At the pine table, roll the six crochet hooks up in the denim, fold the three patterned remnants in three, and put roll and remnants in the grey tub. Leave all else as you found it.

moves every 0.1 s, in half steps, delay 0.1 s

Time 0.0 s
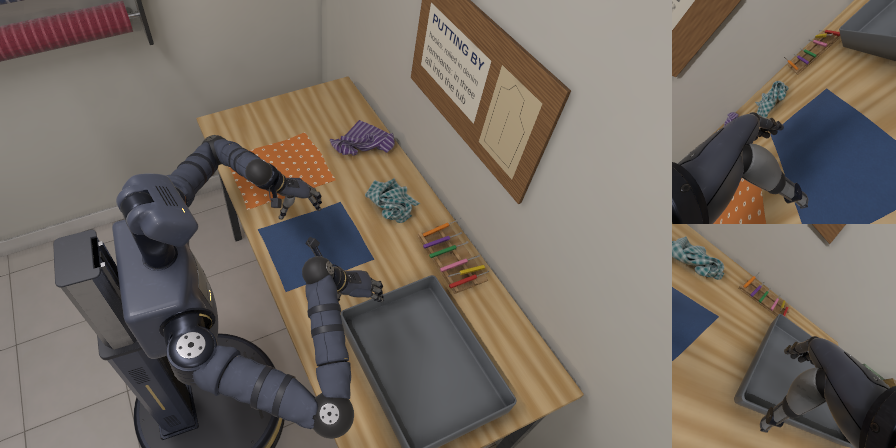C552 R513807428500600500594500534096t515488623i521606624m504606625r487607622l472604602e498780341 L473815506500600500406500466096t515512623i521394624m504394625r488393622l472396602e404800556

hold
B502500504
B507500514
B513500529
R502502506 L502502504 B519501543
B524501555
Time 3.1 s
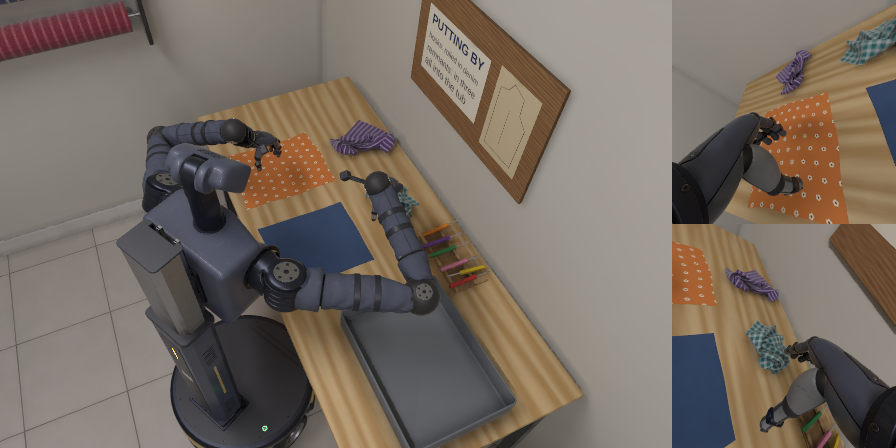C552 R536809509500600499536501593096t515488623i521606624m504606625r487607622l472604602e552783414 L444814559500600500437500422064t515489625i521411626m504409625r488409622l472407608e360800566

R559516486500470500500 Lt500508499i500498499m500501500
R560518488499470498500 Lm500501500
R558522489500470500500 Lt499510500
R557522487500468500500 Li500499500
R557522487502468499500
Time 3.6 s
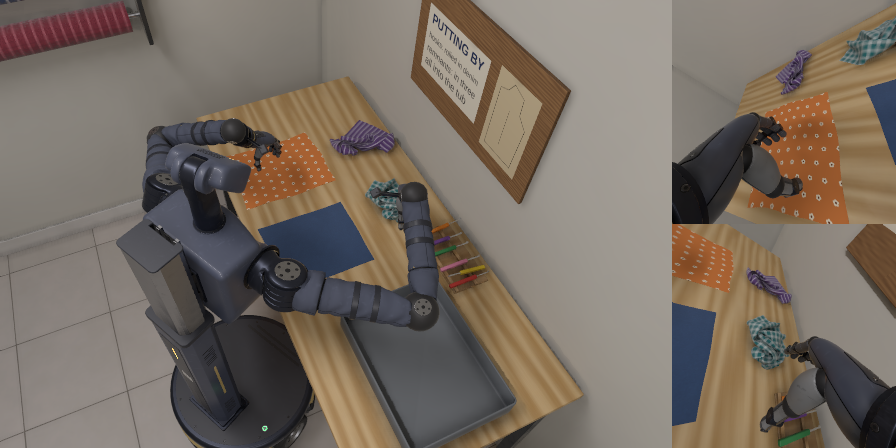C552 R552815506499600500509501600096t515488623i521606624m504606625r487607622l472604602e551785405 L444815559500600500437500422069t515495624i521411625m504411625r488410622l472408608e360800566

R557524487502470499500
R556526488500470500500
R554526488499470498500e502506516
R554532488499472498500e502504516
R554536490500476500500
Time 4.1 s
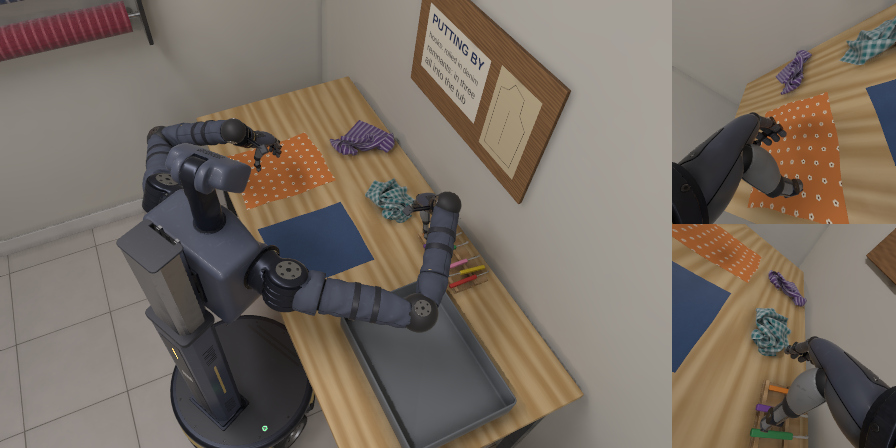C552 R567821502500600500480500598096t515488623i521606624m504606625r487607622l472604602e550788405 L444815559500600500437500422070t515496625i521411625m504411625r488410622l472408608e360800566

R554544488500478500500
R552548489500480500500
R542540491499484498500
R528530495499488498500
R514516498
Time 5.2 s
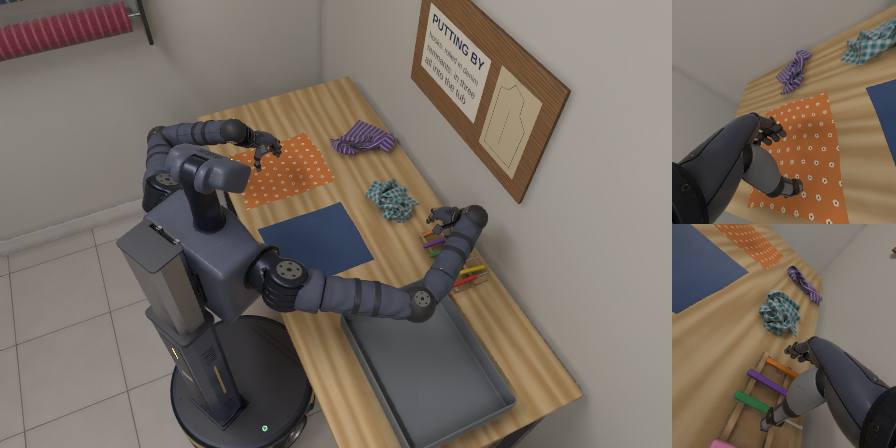C552 R582834500500600500461500592096t515488623i521606624m504606625r487607622l472604602e551792414 L444814559500600500437500422070t515496625i521411625m504411625r488410622l472408608e360800566

R502522499
R503528501
R503530501
R503530501
R502524499
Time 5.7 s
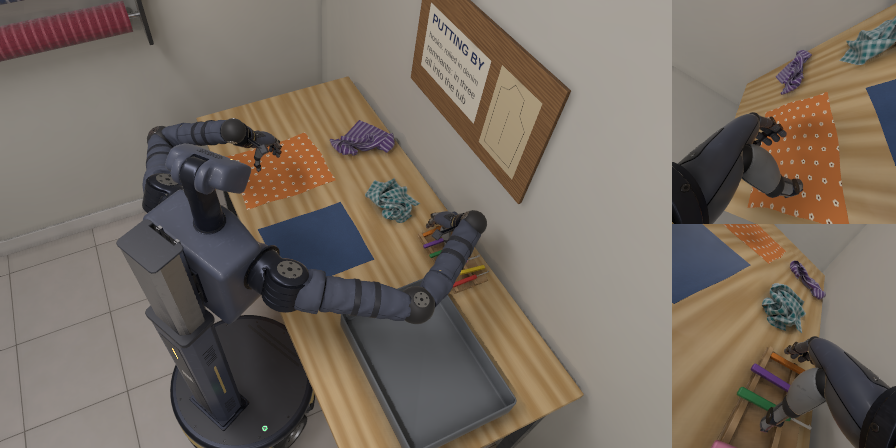C552 R582841500500600500461500592096t515488623i521606624m504606625r487607622l472604602e550794414 L444814559500600500437500422070t515496625i521411625m504411625r488410622l472408608e360800566

R502516499
R500508500
hold
R500500500
hold
Rt500504501i500496501m500496500r500496500l500497502
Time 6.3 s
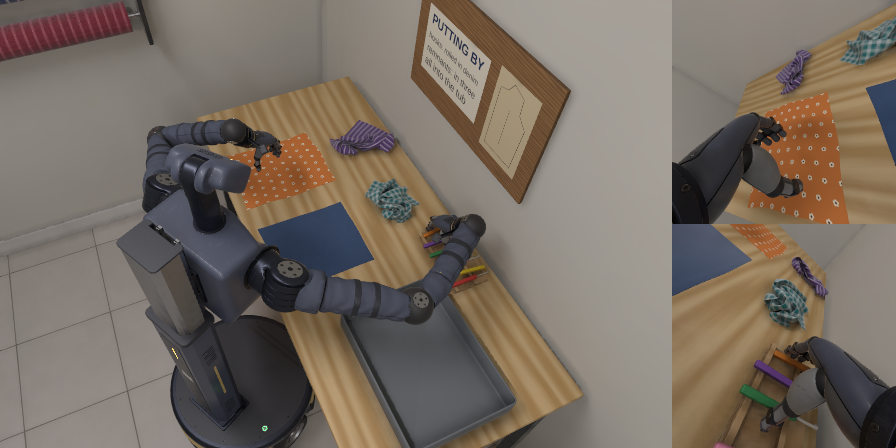C552 R583844500500600500461500592096t515488623i521606624m504606625r487607622l472604602e550796415 L444814559500600500437500422070t515496625i521411625m504411625r488410622l472408608e360800566

R500500500t500512501i500488501m500488500r500488500l500491505
Rt500511501i500486501m500488500r500488500
Rt500512500i500489500m500488500r500488500l501491504
Rt500512500i500489500m500488500r500488500l501490503
Rt500512500i500489500m500488500r500488500l500490502
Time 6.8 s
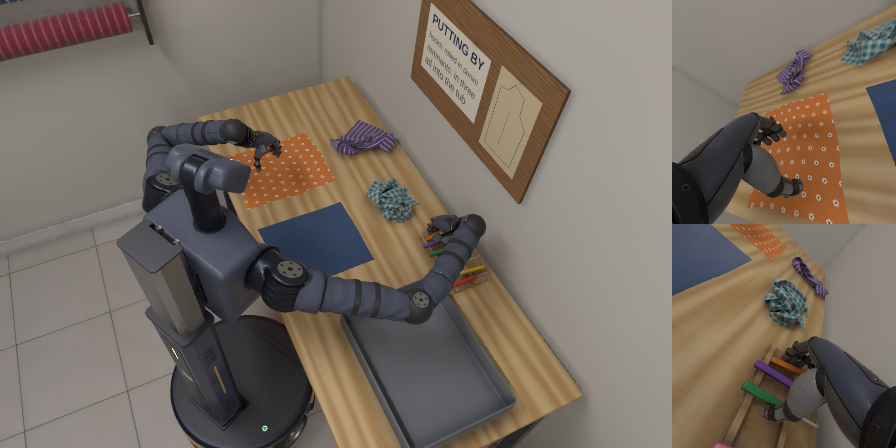C552 R583844500500600500461500592068t515505624i521587626m504589625r488589622l473591609e550796415 L444814559500600500437500422070t515496625i521411625m504411625r488410622l472408608e360800566

Rt500512500i500489500m500488500r500488500l500488501
Rt500511500i500488500m500488500r500488500l500488500
Rt500510500i500488500m500488500r500488500l500489500
Rt500509500i500488500m500488500r500488500l500489500
Rt500510500i500494500m500495500r500495500l500496500
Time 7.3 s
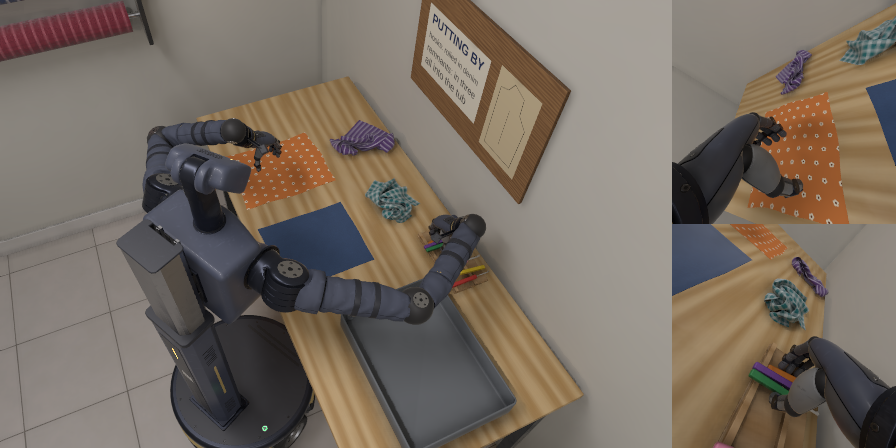C552 R583844500500600500461500592035t515520625i521570626m504571625r488571622l472574609e550796415 L444814559500600500437500422070t515496625i521411625m504411625r488410622l472408608e360800566

Rt500500499m500499500r500494500l500495500
Rt500505498i500497498m500500499r500499500l500495500
R500502500t500510498i500494498m500498499r500498499
Rt501516497i500492498m500497499r500498499
Rm500497499r500498499
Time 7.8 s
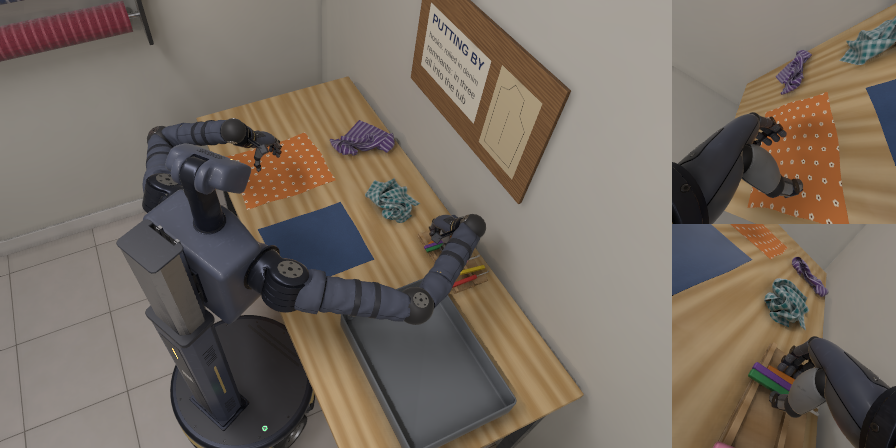C552 R583844500500600500461500592032t515521624i521568625m504568625r487567622l472565610e550796415 L444814559500600500437500422070t515496625i521411625m504411625r488410622l472408608e360800566

Rt500515497i499491498m500496499l500498500
hold
Rr500499500
Ri500491498
hold
Rr501498499
hold
Rt500515497
Rr500499500
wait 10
Rt499515497
hold
hold
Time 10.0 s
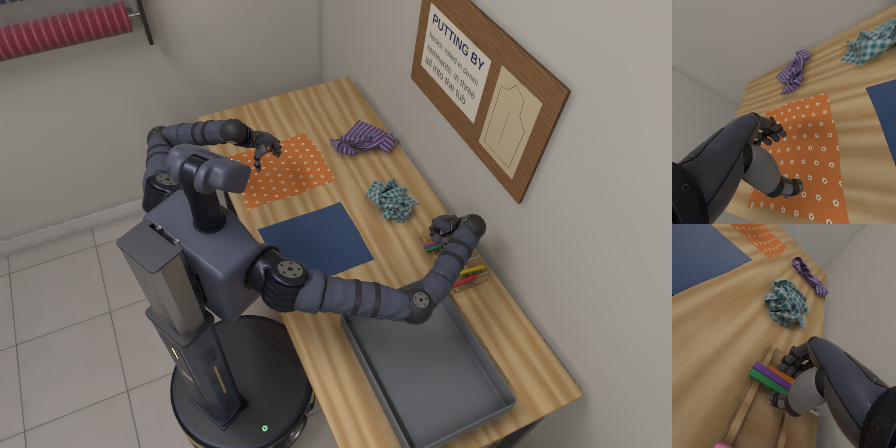C552 R583844500500600500461500592031t515521624i521568626m504568625r488568622l472563610e550796415 L444814559500600500437500422070t515496625i521411625m504411625r488410622l472408608e360800566

Rt500515497
hold
hold
hold
hold
hold
hold
hold
hold
Rt501515497
hold
hold
hold
hold
hold
hold
hold
hold
hold
hold
hold
hold
Rm500496499
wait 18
Rm501496498
hold
hold
Rm500496499
hold
hold
hold
hold
hold
hold
Ri500492498
hold
hold
hold
hold
hold
hold
hold
Rt501515497
hold
hold
hold
hold
R500488500
R499476498
R497462499
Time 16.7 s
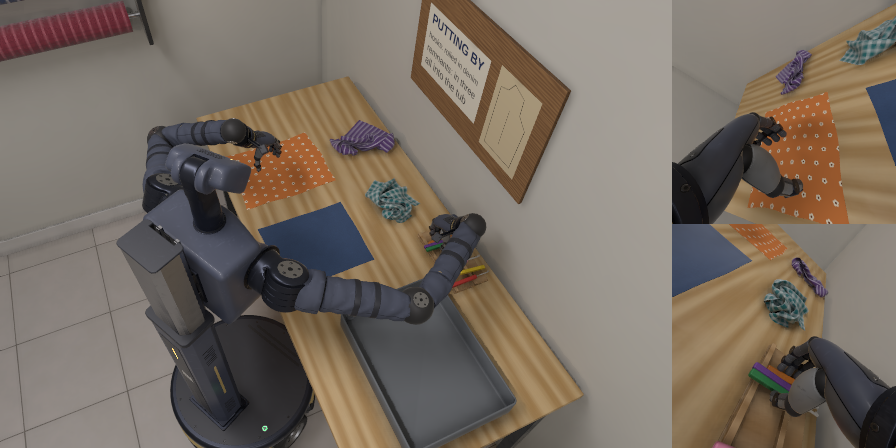C552 R583842500500600500461500592028t515524624i521566625m504568625r488568622l472563610e550796415 L444815559500600500437500422070t515496625i521411625m504411625r488410622l472408608e360800566

R495456498t500507498i500495499m500496499r500499500l500498500
R493456499500498500500t500504499m500497500r500499500l500504500
R490464498500494500500t500503500i500497500m500497500r500498500
R479472496500482500500t499494503i500506502m500502501e502484499
R467476494500472500500
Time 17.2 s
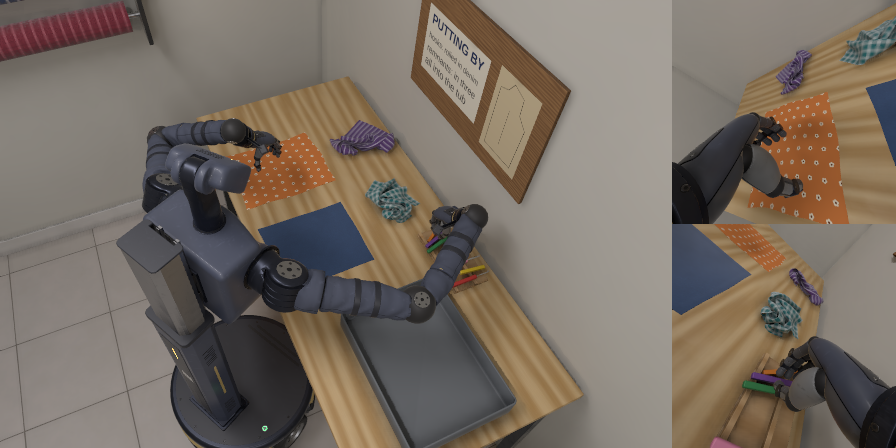C552 R580832499500600500458500591008t516537622i521558624m504562624r488565621l472566610e551793414 L444814559500600500437500422070t515496625i521411625m504411625r488410622l472408608e360800566

R450478495500468500500
R433480495501466502500
R420482495501466502500t500499500
R411482494500466500500
R404486494498466501500
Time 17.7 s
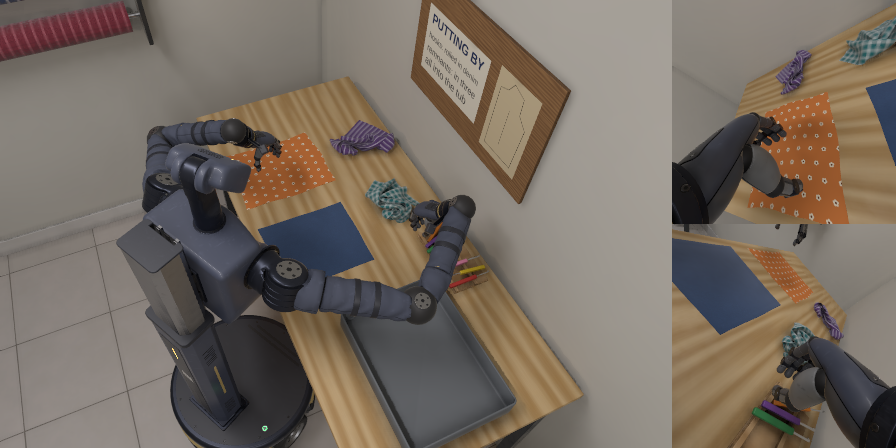C552 R563827498500600500432500573019t515530624i521564625m504565625r488565621l472567610e551791412 L444815559500600500437500422070t515496625i521411625m504411625r488410622l472408608e360800566

R402488493498466501500
R403490495501466502500
R406492494501466502500e500500506
R411496494499466503500e501498508
R415500494498466501500
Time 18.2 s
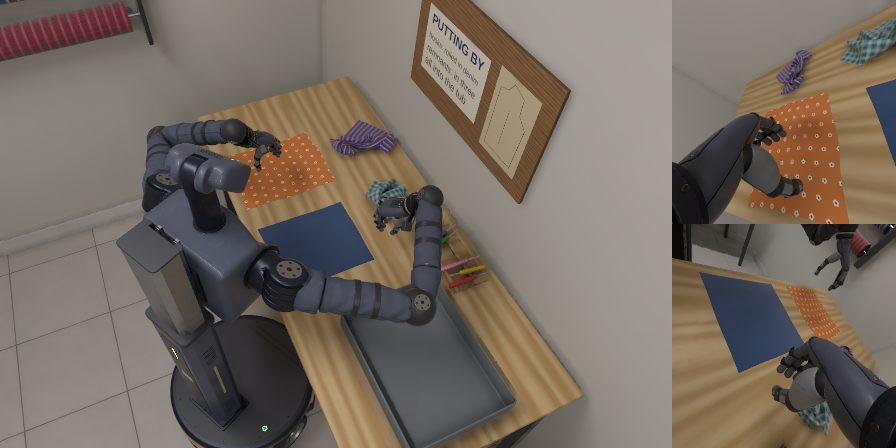C552 R537824496500600500412500548020t515530624i521564625m504565625r488565621l472567610e551791411 L444814559500600500437500422070t515496625i521411625m504411625r488410622l472408608e360800566

R413502495500466500500
R409504495501466502500
R406506494501468502500
R404508494498468501500
R403510495498466501500
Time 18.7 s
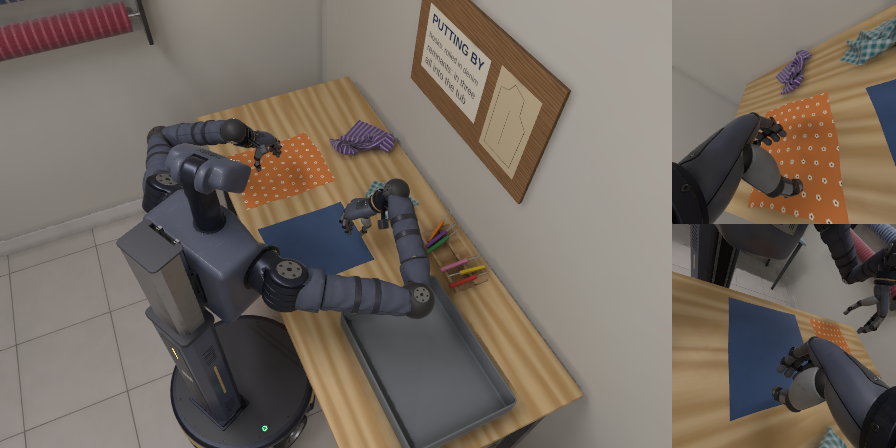C552 R513825495500600500402500518020t515530624i521564625m504565625r488565621l472567610e551793418 L444814559500600500437500422070t515496625i521411625m504411625r488410622l472408608e360800566

R404512494501466502500
R408512493501466502500e493512551
R414514492500466500500
R424516495500466500500
R435516495500466500500
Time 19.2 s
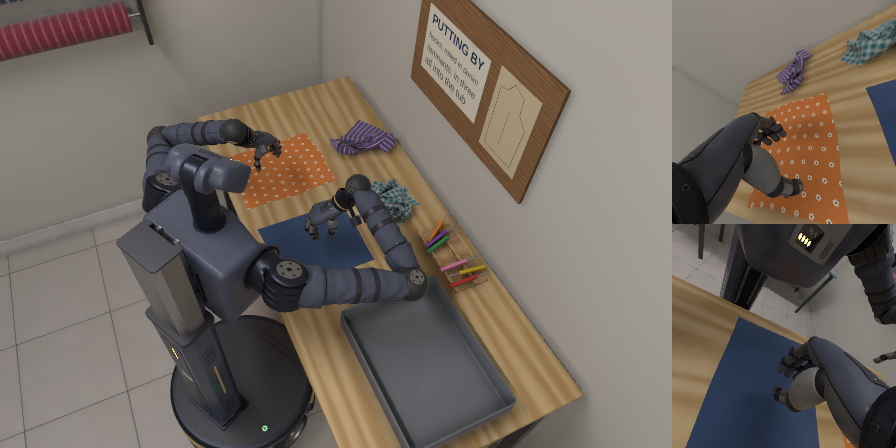C552 R488828493501600500401501486020t515530624i521564625m504565625r488565621l472567610e549797432 L444814559500600500437500422070t515496625i521411625m504411625r488410622l472408608e360800566

R448516494501468502500
R458520492499470503500
R469524493498478501500
R479526496500490500500
R487532495
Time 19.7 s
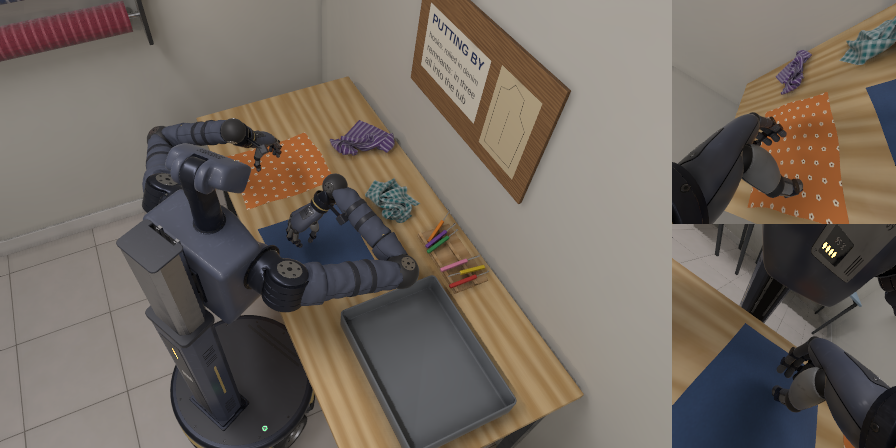C552 R476834491500600500408500461020t515530624i521564625m504565625r488565621l472567610e544802444 L444814559500600500437500422070t515496625i521411625m504411625r488410622l472408608e360800566

R490538496
R495534498
R497526499500498500500
R500514500
hold
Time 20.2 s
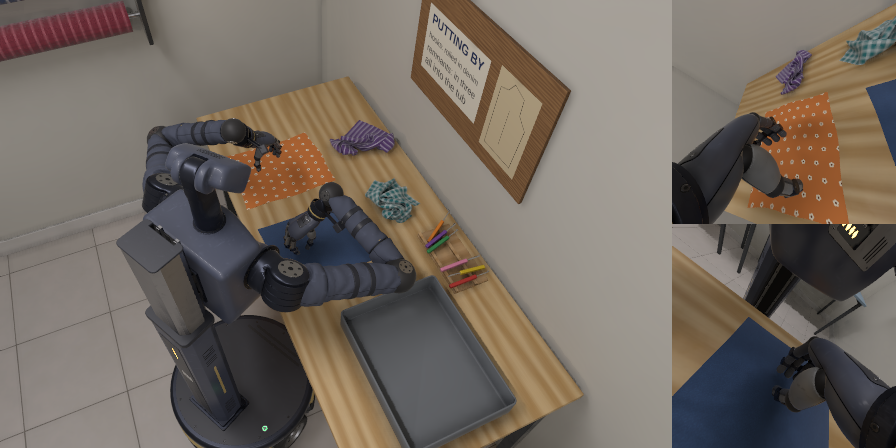C552 R474842491500600500408500460020t515530624i521564625m504565625r488565621l472567610e543807444 L444815559500600500437500422070t515496625i521411625m504411625r488410622l472408608e360800566

hold
R506486500500504500500t500498500i500501500r500501500l500501500
R516472502500506500500
R528458504500508500500t500499500e514470488
R536450504500510500500
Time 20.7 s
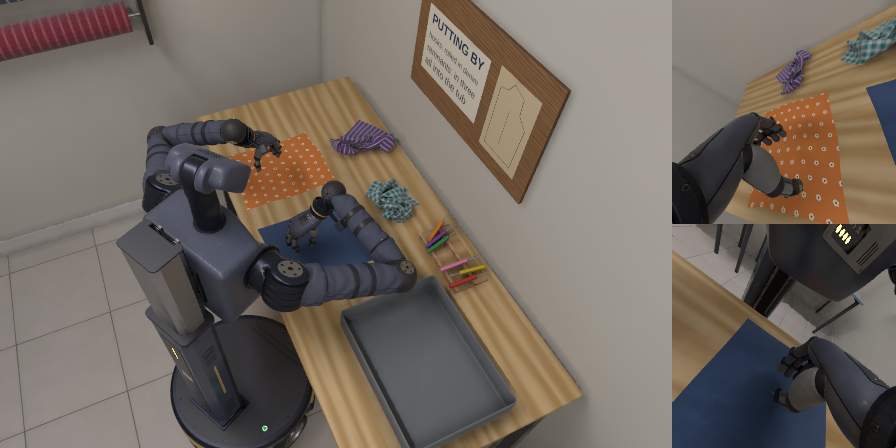C552 R476839491500600500407500463022t515528624i521565625m504565625r488565621l472568610e544805443 L444814559500600500437500422070t515496625i521411625m504411625r488410622l472408608e360800566

R545456505500512500500
R551468507502514499500
R560480508504520498500
R568488508506528500500
R577492509508532499500
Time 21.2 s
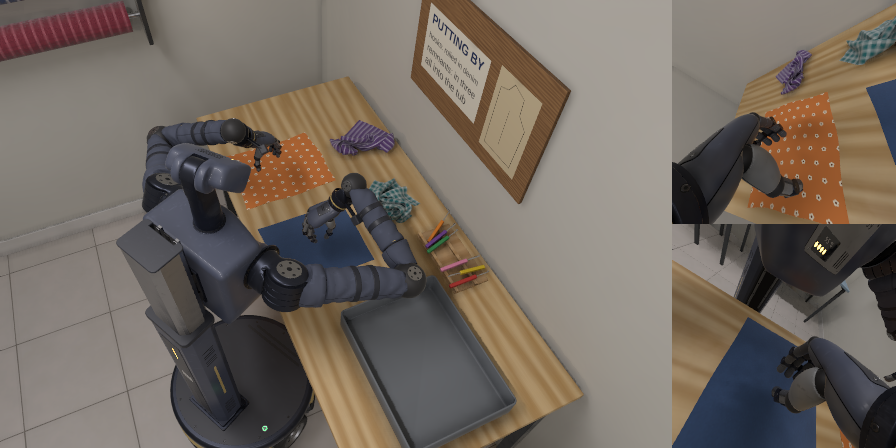C552 R490829493500600502403501478022t515528624i521565625m504565625r488565621l472568610e548799435 L444815559500600500437500422070t515496625i521411625m504411625r488410622l472408608e360800566

R587494511510532498500
R594494513510530498500
R600494512507530497500
R604494515507530497500e505480459
R606496516508532499500
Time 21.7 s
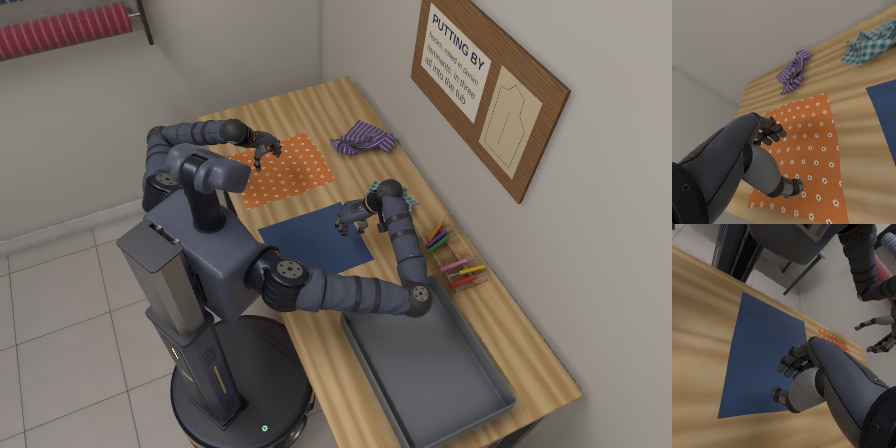C552 R516828496504599509400503507022t515528624i521565625m504565625r488565621l472568610e550796420 L444814559500600500437500422070t515496625i521411625m504411625r488410622l472408608e360800566

R608496515510532498500
R608496515509530496500
R605496517507530497500
R601498518507532497500
R596498518509532496500
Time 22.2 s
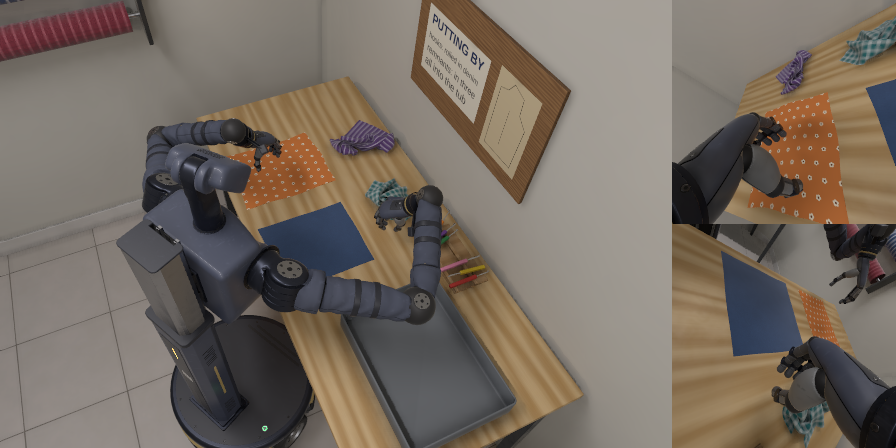C552 R545827501508598515407502536022t515528624i521565625m504565625r488565621l472568610e551793413 L444814559500600500437500422070t515496625i521411625m504411625r488410622l472408608e360800566

R589498517509530496500
R579500517510530498500
R569500521510530498500
R559504521506520498500e502494516
R552510520
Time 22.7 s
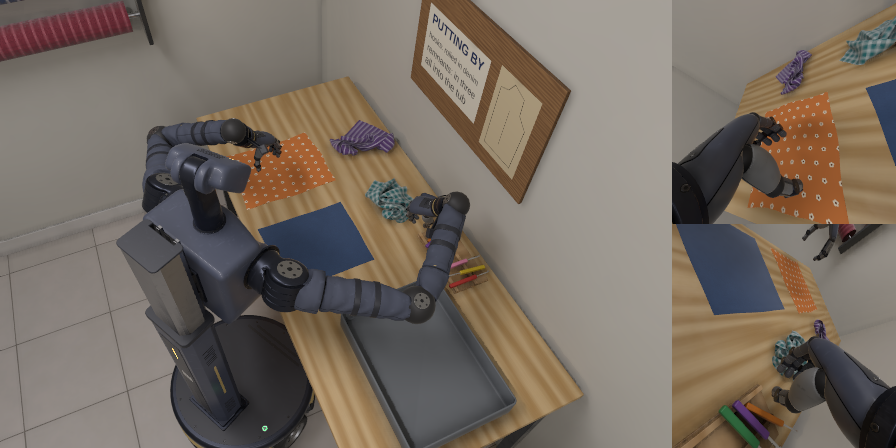C552 R568827506515597520421500561022t515528624i521565625m504565625r488565621l472568610e551793414 L444814559500600500437500422070t515496625i521411625m504411625r488410622l472408608e360800566

R547518519
R545526520
R541532520
R534534518
R524530516
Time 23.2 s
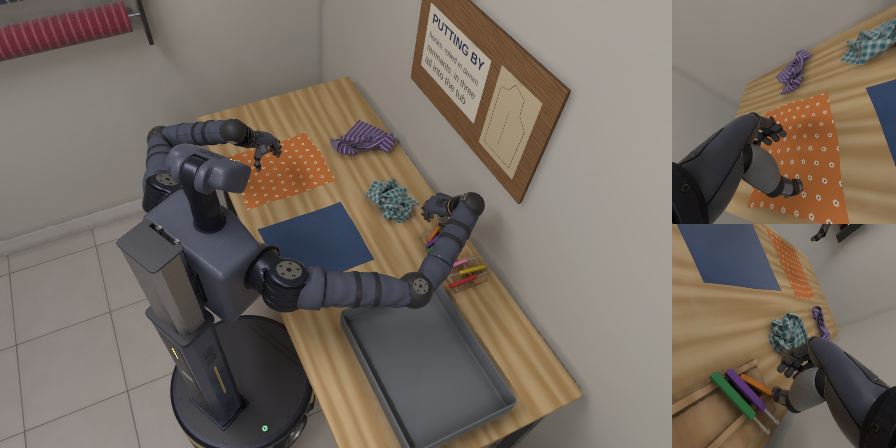C552 R581834512515597520421499561022t515528624i521565625m504565625r488565621l472568610e550794427 L444814559500600500437500422070t515496625i521411625m504411625r488410622l472408608e360800566

R515522511
R509512505
hold
hold
hold
R501504502
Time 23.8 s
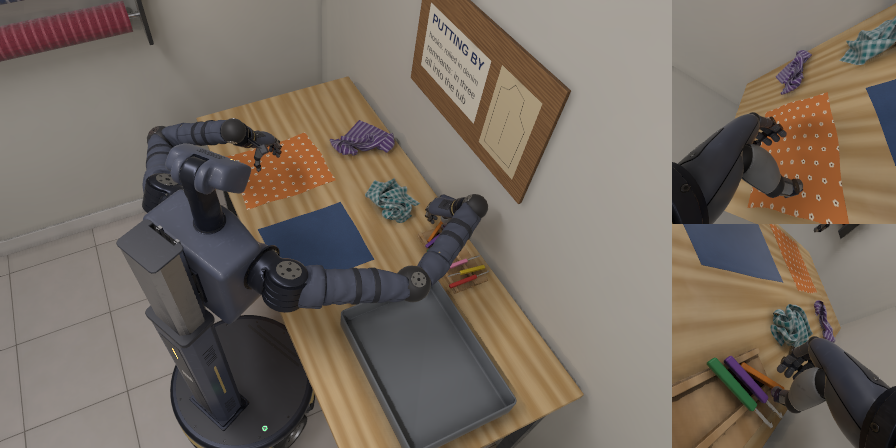C552 R583837513515597520421500562022t515528624i521565625m504565625r488565621l472568610e550795430 L444814559500600500437500422070t515496625i521411625m504411625r488410622l472408608e360800566

R502508504
R503512503
R503516503
R503518503
R503518503
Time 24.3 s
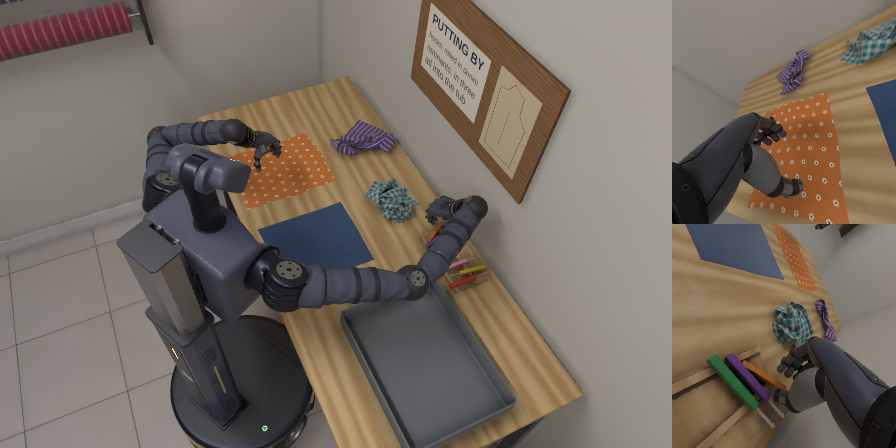C552 R584840514516597520421500562022t515528624i521565625m504565625r488565621l472568610e549796432 L444814559500600500437500422070t515496625i521411625m504411625r488410622l472408608e360800566

R503514503
R503516501m500501501
Rt503499501
Rt504498501
hold
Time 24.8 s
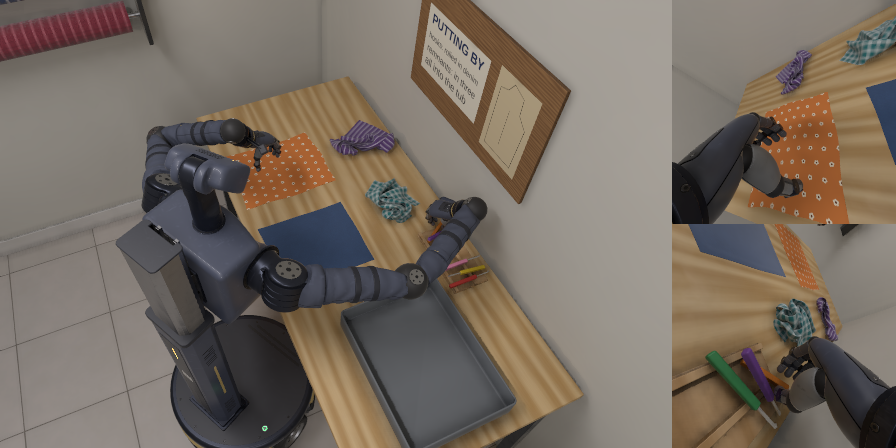C552 R584842515516597520421500562020t513530624i521565625m504566626r488565621l472568610e549797433 L444814559500600500437500422070t515496625i521411625m504411625r488410622l472408608e360800566

hold
hold
Rt499500500
Rt499505500i500495500m500494500r500495500l500494500
hold
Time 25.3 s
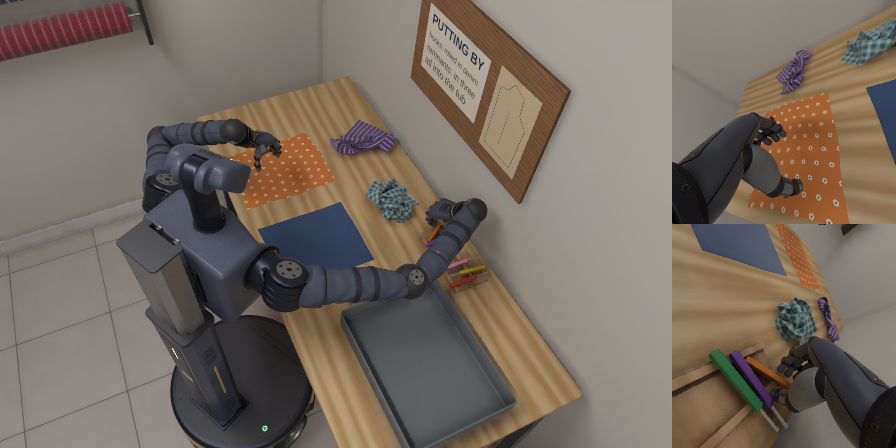C552 R584843515516597520421500562022t515528624i521565625m504565626r488565621l472568610e549797433 L444814559500600500437500422070t515496625i521411625m504411625r488410622l472408608e360800566

Rt500505500i500494500m500494500r500495500l500494500
Rt500505500i500494500m500494500r500495500l500494500
Rt500505500i500494500m500494500r500495500l500494500
Rt500501500i500494500m500498499r500495500l501494500
Rt501505498i500497498m500498498r500493500l501495500
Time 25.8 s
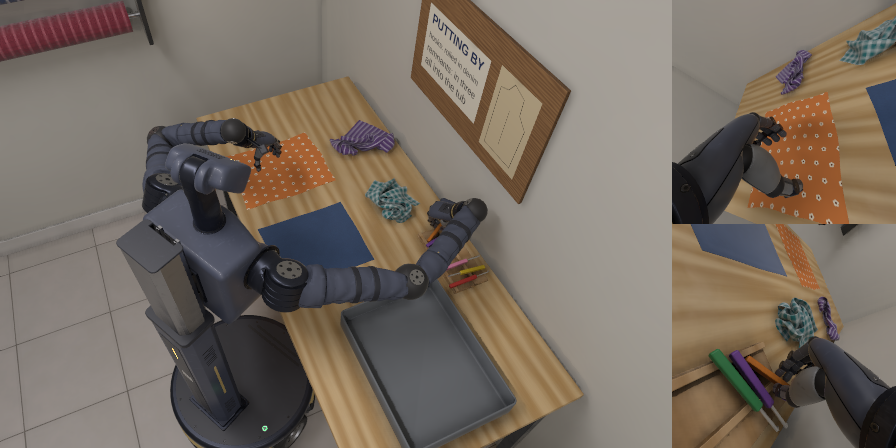C552 R584843515516597520421500562008t515534625i521557626m504557627r488557622l472557610e549797433 L444814559500600500437500422070t515496625i521411625m504411625r488410622l472408608e360800566

Rt501512496i499495497m500496498
Rt502519493i499493496m500495498
Ri499491497r500499500
Rr500497499
hold
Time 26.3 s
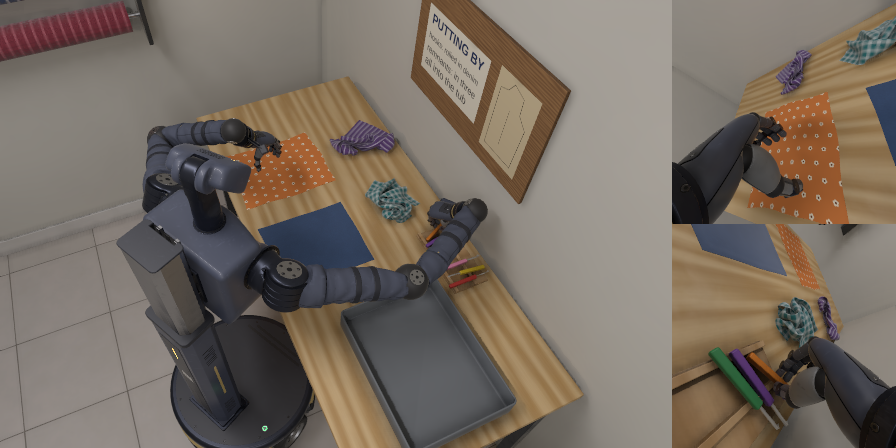C552 R585843515516597520421500562006t515536624i521557626m504557626r487551622l473553610e549797433 L444814559500600500437500422070t515496625i521411625m504411625r488410622l472408608e360800566

Ri500489496m500495497
hold
hold
R498496501
R497492499
R497488497
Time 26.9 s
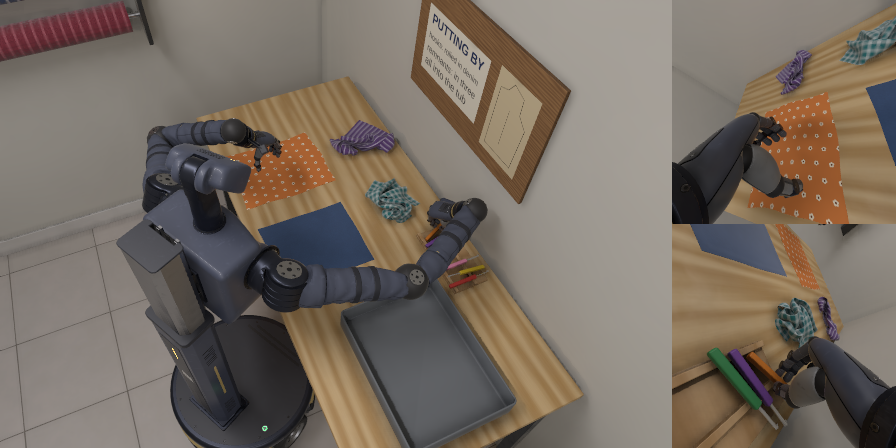C552 R584843515516597520421500562006t516536624i521557626m504556625r487551622l473553610e549797433 L444814559500600500437500422070t515496625i521411625m504411625r488410622l472408608e360800566

R495484498t500516495m501495499
R493482499
R495482498
R497486497
R497490499
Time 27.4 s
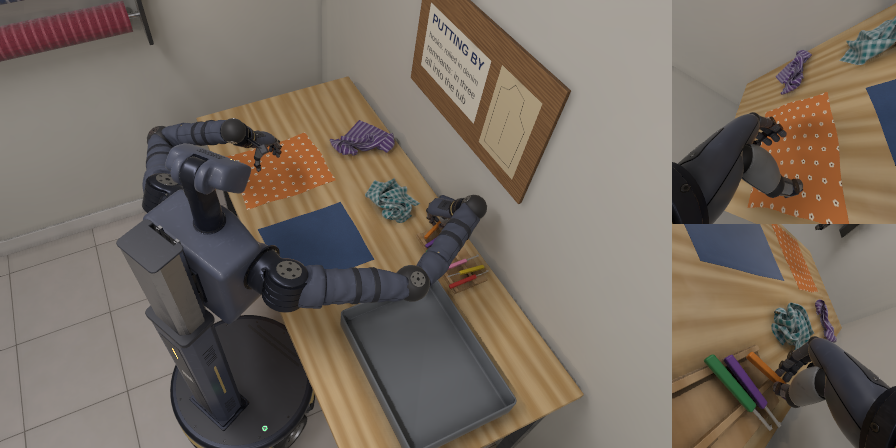C552 R583838514516597520421500561006t516536624i521557626m504556626r487551622l473553610e549796431 L444814559500600500437500422070t515496625i521411625m504411625r488410622l472408608e360800566

hold
hold
hold
R496488495
R490474491t499516494
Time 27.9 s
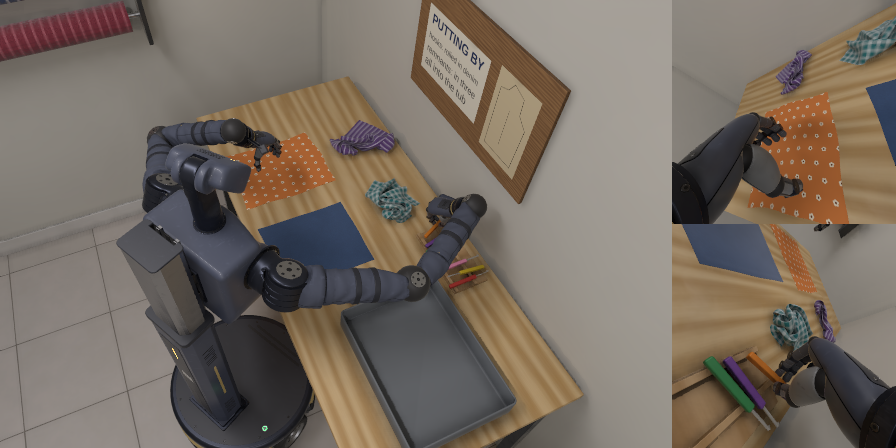C552 R582837514516597520421500562006t516536624i521557626m504556626r487551622l473553610e550795430 L444815559500600500437500422070t515496625i521411625m504411625r488410622l472408608e360800566

R479464487e507484469
R470460485
R460466482498492501500
R451474481496484502500
R438482481497480503500
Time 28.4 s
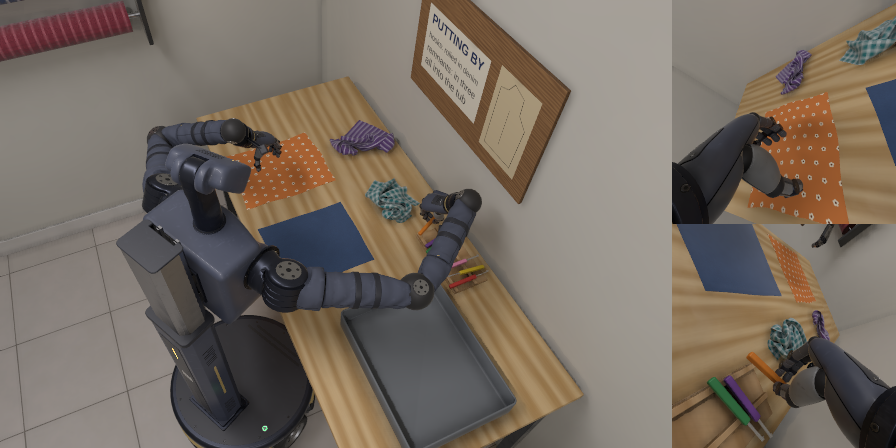C552 R575828510515597520419500558006t516536624i521557626m504556626r487551622l473553610e551793423 L444814559500600500437500422070t515496625i521411625m504411625r488410622l472408608e360800566

R424486480497476503500
R415488479496474502500
R406488478494472502500
R403490480495474504500
R403492480495474504500e500498489
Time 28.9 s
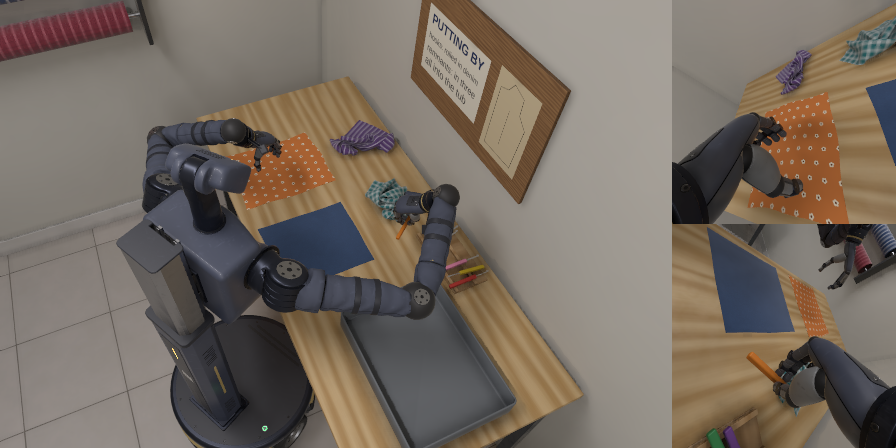C552 R550824504508598519407501536006t516536624i521557626m504556626r487551622l473553610e551793416 L444814559500600500437500422070t515496625i521411625m504411625r488410622l472408608e360800566

R403494480495474504500e500496489
R405496481496472502500t498516495r501497498
R404502484496472502500
R403504486499472503500
R397504487501470502500
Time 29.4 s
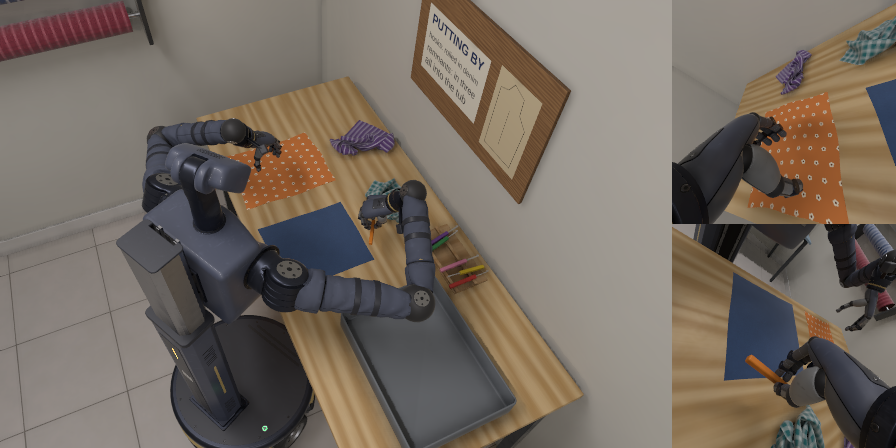C552 R526824500503598518401501514006t514536624i521556626m504557627r488548620l473553610e551793415 L444815559500600500437500422070t515496625i521411625m504411625r488410622l472408608e360800566

R393506488500470500500m500494496r500501501
R390510490498472501500
R390512492498472501500e496510547
R395514492500470500500t502516494i499491496m500493497
R399514492501470502500
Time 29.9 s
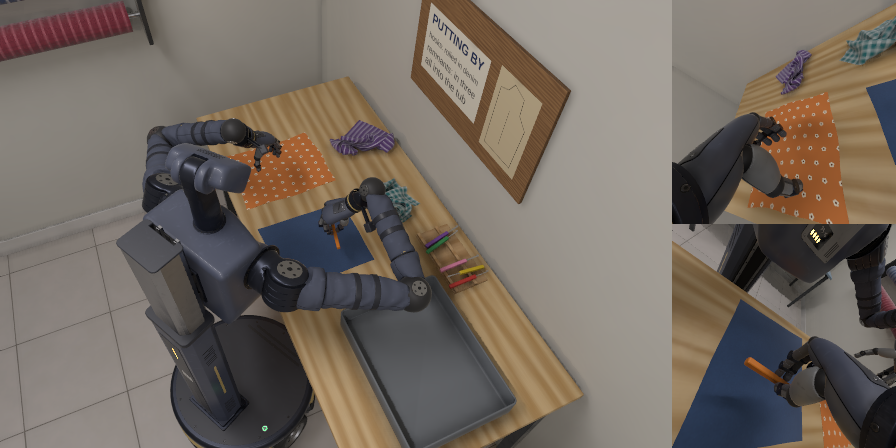C552 R493827496498598517401501483006t513536624i521556625m504558626r488549621l473553610e549798427 L444815559500600500437500422070t515496625i521411625m504411625r488410622l472408608e360800566

R408516493501472502500
R417518494500472500500
R430520494500470500500
R445520493501472502500
R461522495501480502500
